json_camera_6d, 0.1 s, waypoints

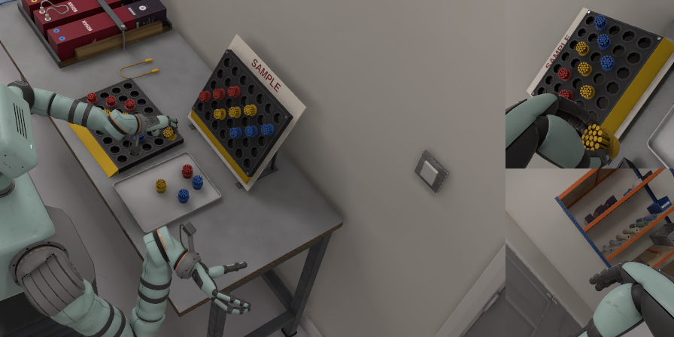R -18 251 1417, 98 6 19, 7 78 -62, 81, tips 13 -10 103, 18 89 104, 3 90 105. L -265 -113 2082, 24 32 91, -84 54 3, 22, tips 13 -21 104, 20 -57 105, 6 -56 105. Base. Camera 2491, 11 -62 -78
{"right": {"position": [-0.018, 0.251, 1.417], "rotation": [0.187, -0.620, -0.762, 0.074, 0.783, -0.618], "gripper": 0.081, "thumb": [0.013, -0.010, 0.103], "index": [0.018, 0.089, 0.104], "middle": [0.003, 0.090, 0.105]}, "left": {"position": [-0.265, -0.113, 2.082], "rotation": [0.483, 0.778, -0.403, -0.842, 0.539, 0.033], "gripper": 0.022, "thumb": [0.013, -0.021, 0.104], "index": [0.020, -0.057, 0.105], "middle": [0.006, -0.056, 0.105]}, "base": [0.000, 0.000, 0.000]}

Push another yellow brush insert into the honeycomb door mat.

{"right": {"position": [-0.018, 0.250, 1.418], "rotation": [0.188, -0.619, -0.762, 0.073, 0.783, -0.618], "gripper": 0.081, "thumb": [0.013, -0.010, 0.103], "index": [0.018, 0.089, 0.104], "middle": [0.003, 0.090, 0.105]}, "left": {"position": [-0.315, -0.161, 2.122], "rotation": [0.525, 0.750, -0.403, -0.845, 0.516, -0.141], "gripper": 0.008, "thumb": [0.016, -0.036, 0.100], "index": [0.019, -0.049, 0.103], "middle": [0.005, -0.049, 0.103]}, "base": [0.000, 0.000, 0.000]}
